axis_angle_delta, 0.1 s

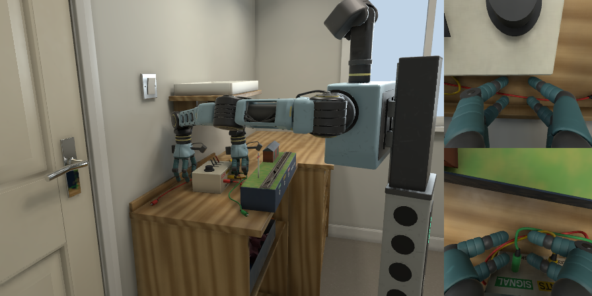R 479 -6 28, -7 -3 -100, -44 90 0, 24, tips 19 -20 109, 19 20 109, -19 20 109, -19 -20 109. L 631 158 46, 0 0 -100, -29 96 0, 30, tips 19 23 131, 19 -23 131, -19 -23 131, -19 23 131. Base. Camera -190 1047 418, 57 -79 -21, -81 -58 -3

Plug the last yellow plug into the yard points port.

right position: 0.1 -0.1 -0.1; rotation: -0.38 -0.47 -0.80 0.2; thumb: 0.0 0.0 0.0; index: 0.0 0.0 0.0; middle: 0.0 0.0 0.0; ring: 0.0 -0.1 0.0
left position: 0.0 0.0 0.0; gripper: 3.0; thumb: 0.0 -0.1 0.1; index: 0.0 0.0 0.0; middle: 0.0 0.0 0.0; ring: 0.0 0.0 0.0
base: 0.0 0.0 0.0
